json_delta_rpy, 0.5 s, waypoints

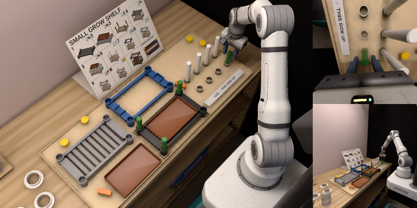R 488 -378 81, 0 0 -100, 100 9 0, 40. Base. Camera -27 625 1286, 39 -40 -83, -71 -70 0

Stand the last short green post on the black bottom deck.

{"arm": {"position": {"x": 0.2, "y": 0.0, "z": -1.6}, "grip": 0.08}}
